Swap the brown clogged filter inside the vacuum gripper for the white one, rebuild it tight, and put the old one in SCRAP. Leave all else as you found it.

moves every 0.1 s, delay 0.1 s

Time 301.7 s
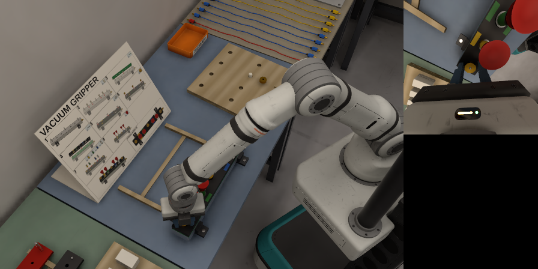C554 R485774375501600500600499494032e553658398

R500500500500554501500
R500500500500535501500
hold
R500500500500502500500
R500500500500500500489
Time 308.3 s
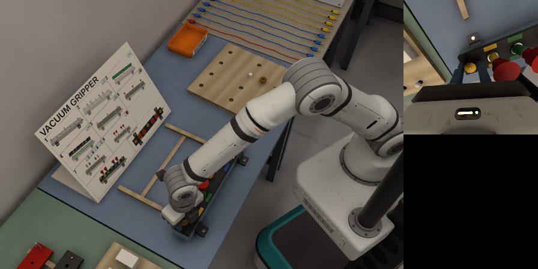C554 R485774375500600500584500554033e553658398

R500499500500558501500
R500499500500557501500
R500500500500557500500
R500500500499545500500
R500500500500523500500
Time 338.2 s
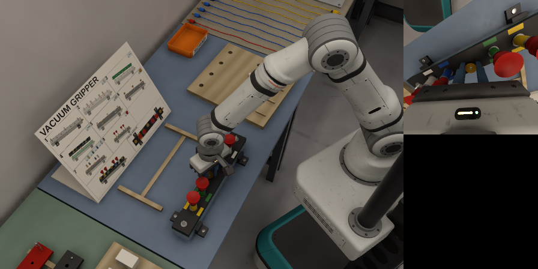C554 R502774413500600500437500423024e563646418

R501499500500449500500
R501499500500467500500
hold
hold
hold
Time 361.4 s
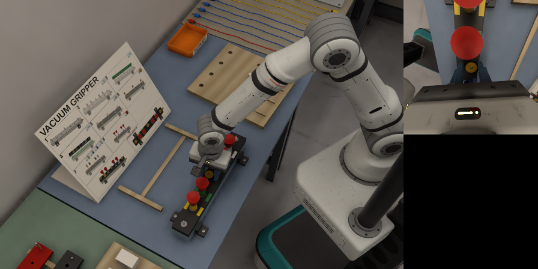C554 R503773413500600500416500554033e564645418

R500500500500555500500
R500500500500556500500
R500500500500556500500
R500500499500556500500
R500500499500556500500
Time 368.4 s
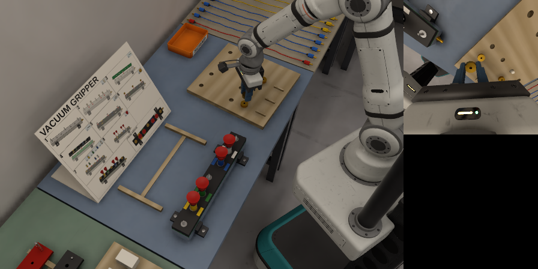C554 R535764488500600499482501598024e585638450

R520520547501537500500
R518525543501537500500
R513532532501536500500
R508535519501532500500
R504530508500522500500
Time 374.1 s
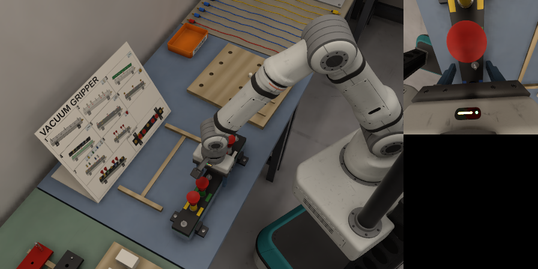C554 R505779413500600500412500547072e562647417

R500500500
hold
R500500500500500500460
R500500500500500500460
R500500500500500500460
R500499500500500500460
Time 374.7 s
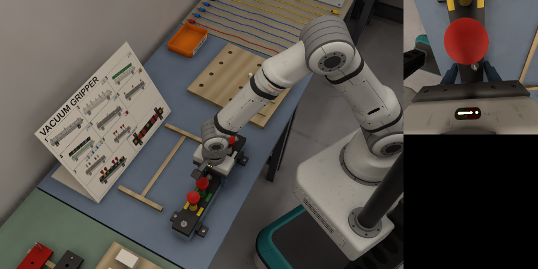C554 R505779413500600500412500547056e561647417

R501499500500500500460
R501499500500500500490
R501499500500500500490
R501499500500500500490
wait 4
R500494499
R500489499
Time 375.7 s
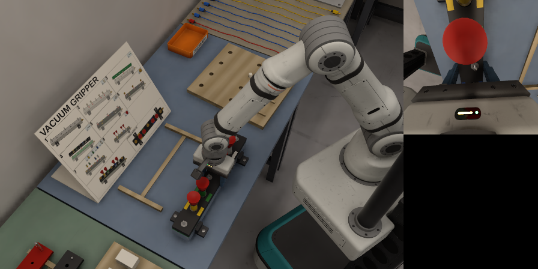C554 R505778413500600500412500547056e562646417

R500484500
R501482500
R500481500
R499481500
R494480503
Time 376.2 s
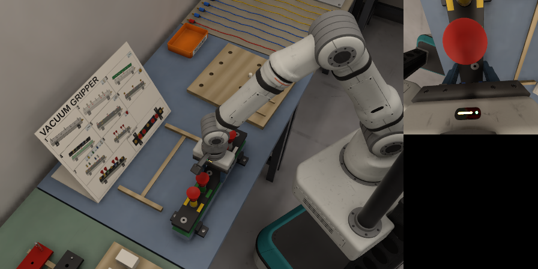C554 R505771413500600500412500547056e567643418

R487480508
R474485514
R464493520
R459501523
R459504523
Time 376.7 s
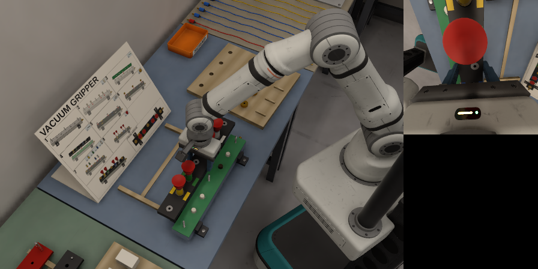C554 R491766421500600500412500547056e561647422

R460505522
R461507522
R466517519
R473526515
R485533508
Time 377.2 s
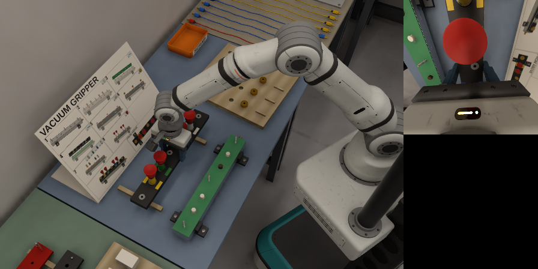C554 R471776432500600500412500547056e547660427

R494532503
R500524501
R501514500
R501508500
R501505499
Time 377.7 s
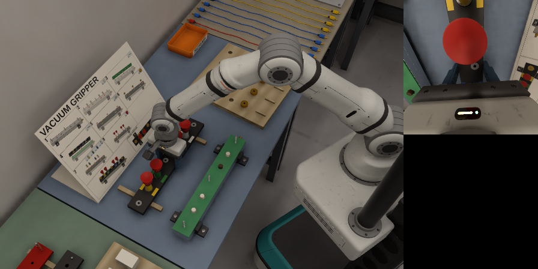C554 R470786432500600500412500547056e541667428

R500502499
hold
hold
R500498500
hold
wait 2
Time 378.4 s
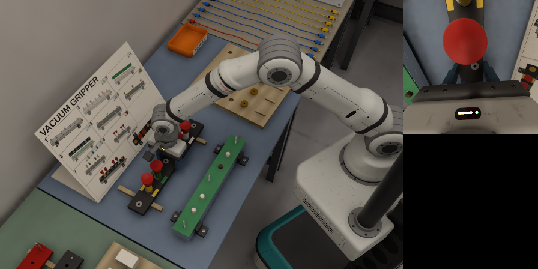C554 R470786432500600500412500547056e541668428

R500500500500500500516
hold
hold
hold
hold
hold
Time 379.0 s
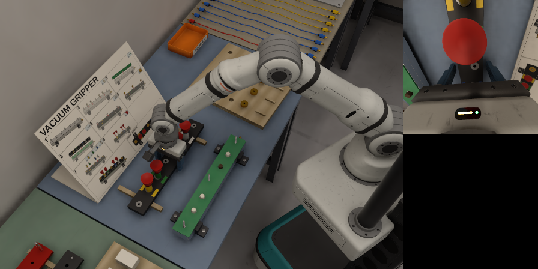C554 R470786432500600500412500547072e541668428

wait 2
R501495500
R501488500
R500474500
R500462500500502500500
R502452499500510500500
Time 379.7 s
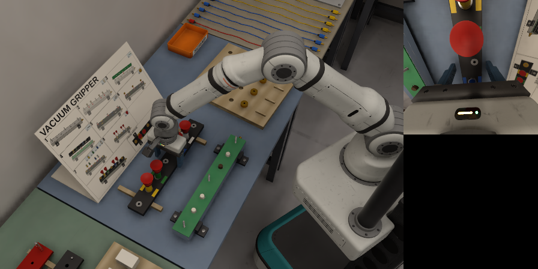C554 R470777432500600500412500548072e545663427

R506451499500521500460
R520461496500535500460
R535475494499546500460
R547490491499547500468
R552501491500543499500
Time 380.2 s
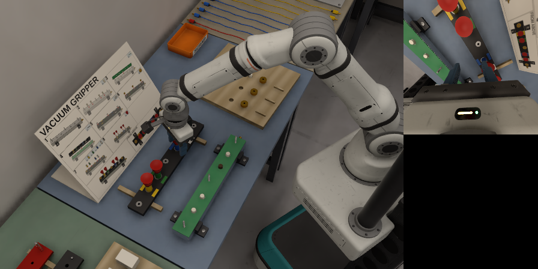C554 R484760430499600500458500591042e560648426

R554507490500541499500
R553509490500541500500
R548515491500542500500
R539521493499540499500
R523521496499530499500
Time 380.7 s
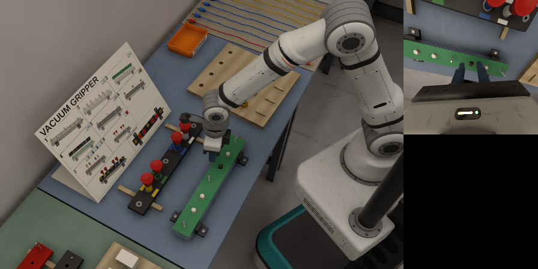C554 R509767425500600500531500595028e572640424

R510516499500519500500
R503509500500509500500
hold
hold
hold
hold
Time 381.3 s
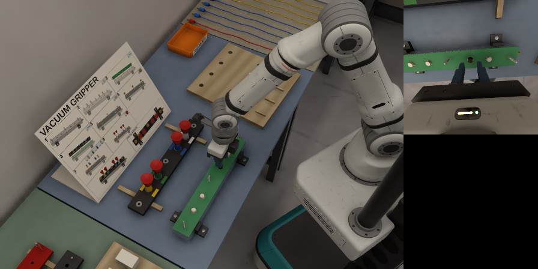C554 R512771425500600500547500588028e570641424

R499504500
R499508500
R500513500
R501516500
R500515500
R500511500
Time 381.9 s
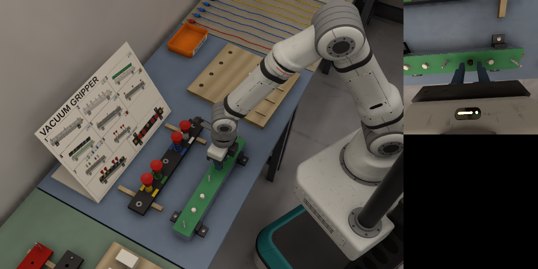C554 R512777425500600500547500588028e565644424

R500505500
hold
hold
R500500500500500500472
hold
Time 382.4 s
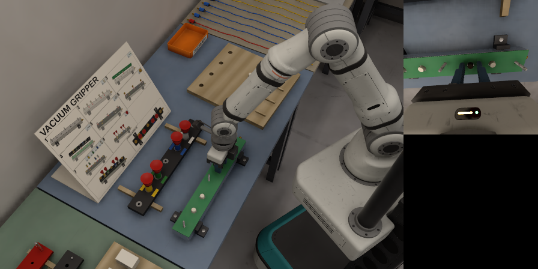C554 R511779425500600500547500588028e564644424

hold
hold
hold
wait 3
R500494500
R500488500
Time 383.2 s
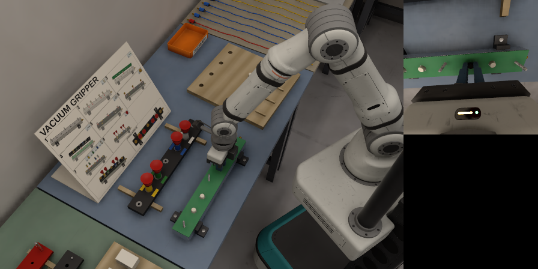C554 R511779425500600500547500588012e565644424

R500481500
R499477503500501500500
R497474514501503501500
R495473528501504502500
R493482542502504502500
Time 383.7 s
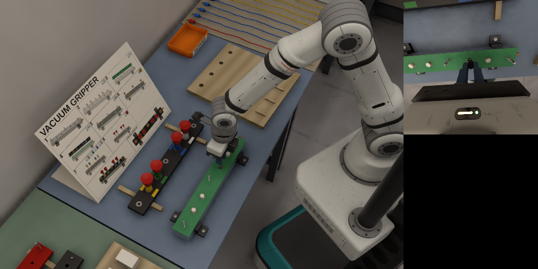C554 R511768429499600501549500587012e573639426

R491493552502503502500
R490500556502503502500
R490502557502504502500
R491502557502504502500
R490502557502503503500
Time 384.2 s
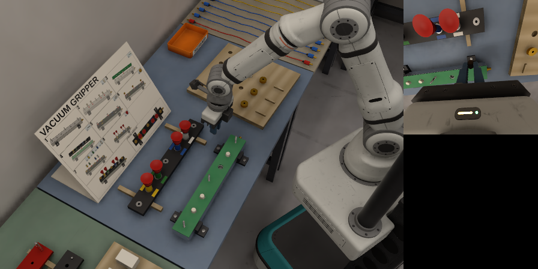C554 R506765456495600503555500583012e571641438

R490502557502503503500
R490501556502504502500
R491502556502504502500
R491502557503504502500
R490501557503503502500
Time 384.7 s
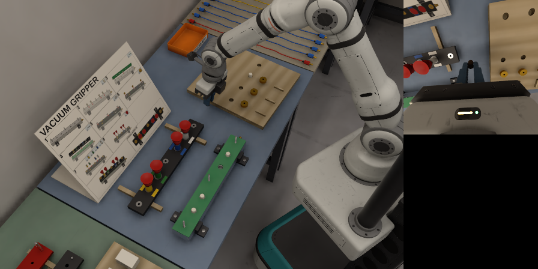C554 R501766486491599506560500580012e568648452

R490501556502503502500
R490502556502504502500
R491502557502504503500
R491501556502503503500
R491501557503503502500
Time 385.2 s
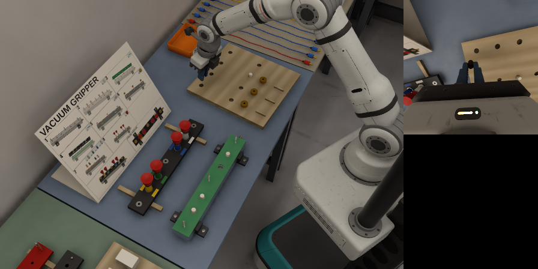C554 R496767516488599510565500576012e564658466

R490502557503504502500
R490502557502504502500
R491501556502503502500
R491501556503503502500
R490502556503504502500
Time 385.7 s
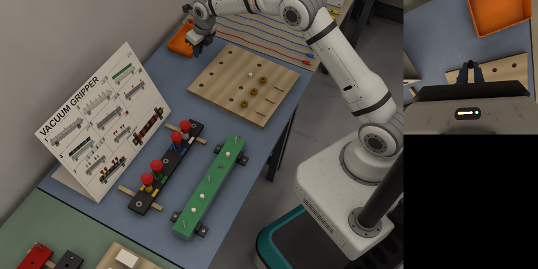C554 R491767546486598514570500572012e561674481

R490502556502504502500
R491505553502504502500
R492509547503503502500
R494512531503503502500
R497512515
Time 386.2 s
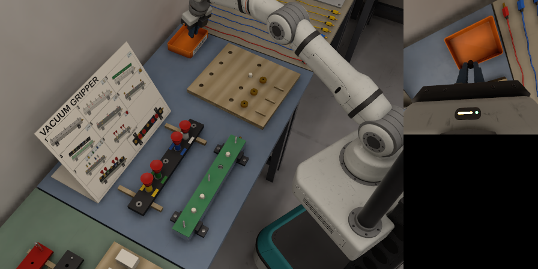C554 R487770573484597518574500567012e558701494

R499507504
R500502501
R500500500
hold
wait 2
R500504500
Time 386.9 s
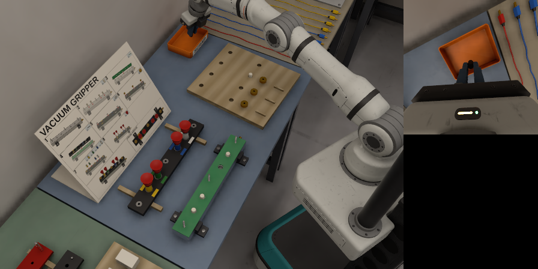C554 R486773575483597519575499566012e557703495

R500509500
R500517500500500501500
R500522500
R500520499
R500515499
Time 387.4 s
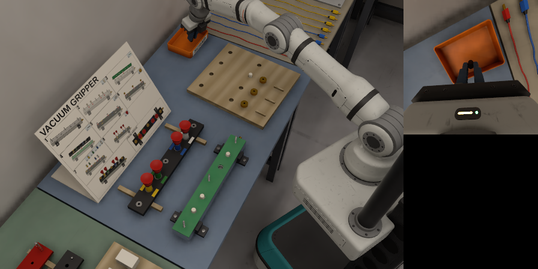C554 R486782575483597519575500566012e557707496

R500510499
R500507500
hold
hold
R501501500500500500518
hold
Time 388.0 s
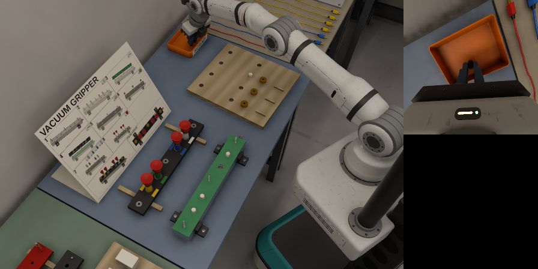C554 R486785575483597520575500566012e557708496

hold
R500500500
hold
hold
hold
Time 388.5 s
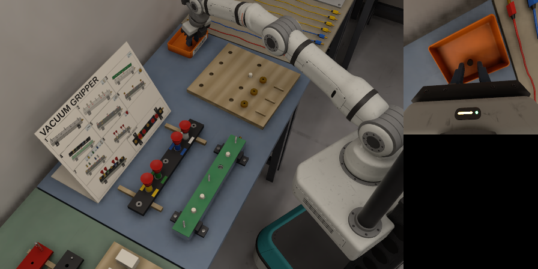C554 R486785575483597519575500566030e557708496

hold
R500493500
R501485500
R503475498499499499500
R507470494498497498500
R519473484497495497500
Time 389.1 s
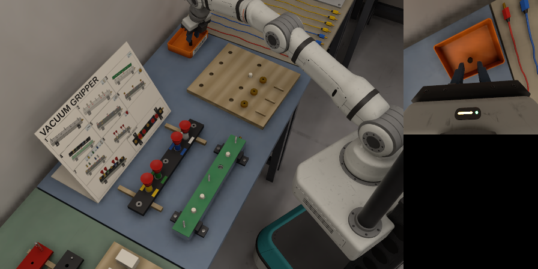C554 R487776574484597518574500568030e558702495

R533481473496493496500
R542489466496493496500
R544496464496493496500
R545499463496493496500
R545499463497493496500
